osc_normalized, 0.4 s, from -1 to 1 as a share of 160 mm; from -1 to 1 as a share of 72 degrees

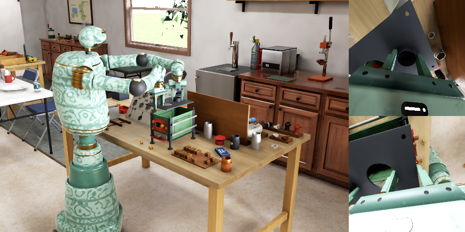R 467 -65 248, -1 -1 -100, -70 -72 1, 52. L 587 60 258, -1 1 -100, 100 2 -1, 49. Base. Camera 458 -2191 872, 5 95 -31, 100 -5 0

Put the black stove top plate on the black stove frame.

[0.000, 0.000, 0.000, 0.000, 0.000, 0.000, 0.24, 0.000, 0.000, 0.000, 0.000, 0.000, 0.000, 0.29, 0.135, -0.043, -0.024]
